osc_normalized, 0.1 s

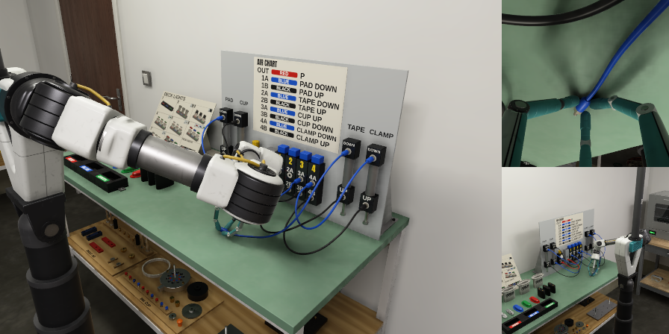R 472 -157 14, -17 46 -87, -98 -20 9, 15, tips 0 -16 200, 9 8 198, -12 7 199. Base. Camera -223 -933 668, 67 63 -38, 69 -72 1

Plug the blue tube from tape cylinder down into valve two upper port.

[0.000, 0.000, 0.000, 0.000, 0.000, 0.000, 0.82, 0.000, 0.000, 0.000, 0.000, 0.000, 0.000, 0.008, -0.010, 0.000, 0.000, 0.000, 0.000]
